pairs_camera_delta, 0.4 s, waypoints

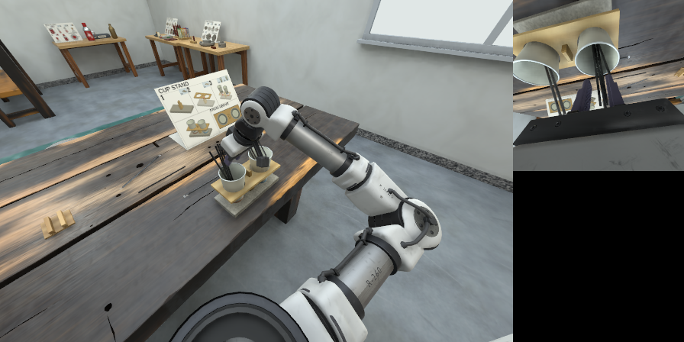R -73 -38 568, -36 41 83, -67 51 -54, 27. Base. Camera 566, 0 -73 -68

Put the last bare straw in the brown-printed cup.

position x=+10 y=-27 z=-45 rotation rx=+6.0 ry=-2.8 rz=-0.9 | base forward=+0 left=+0 turn_left=+0.0
